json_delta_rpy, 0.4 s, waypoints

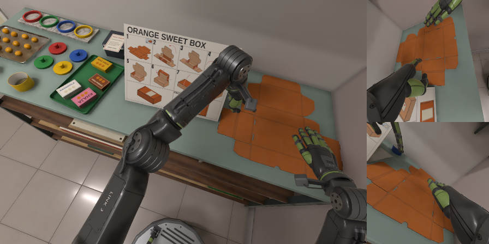R 624 -154 956, 25 6 -97, 94 22 25, 28, tips 55 104 75, 26 140 101, 5 153 102, -18 145 97, -39 120 89. L 631 126 1008, -19 19 -96, -67 69 27, 58, tips 23 -76 100, 27 -144 97, 4 -154 102, -9 -38 59, -21 -38 55. Base. Camera 272 140 1510, 43 18 -89, 49 -87 6

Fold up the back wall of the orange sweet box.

{"right": {"position": {"x": 4.5, "y": 0.2, "z": -4.0}, "rotation": {"roll": -0.1, "pitch": 0.9, "yaw": -0.3}, "thumb": {"thumb_x": 0.6, "thumb_y": -0.4, "thumb_z": 0.7}, "index": {"index_x": 0.6, "index_y": 2.9, "index_z": -3.4}, "middle": {"middle_x": 0.1, "middle_y": 0.1, "middle_z": -0.2}, "ring": {"ring_x": 0.0, "ring_y": -0.8, "ring_z": 0.6}, "little": {"little_x": -0.5, "little_y": 2.3, "little_z": -2.8}}, "left": {"position": {"x": 2.7, "y": -0.8, "z": -4.0}, "rotation": {"roll": 0.2, "pitch": -0.3, "yaw": 0.2}, "thumb": {"thumb_x": 0.0, "thumb_y": 0.1, "thumb_z": 0.0}, "index": {"index_x": 0.1, "index_y": 0.0, "index_z": 0.3}, "middle": {"middle_x": 0.0, "middle_y": 0.6, "middle_z": 0.4}, "ring": {"ring_x": -0.1, "ring_y": -0.5, "ring_z": 0.0}, "little": {"little_x": 0.3, "little_y": 0.0, "little_z": 0.4}}, "base": {"forward": -6.7, "left": 6.4, "turn_left": -1.3}}
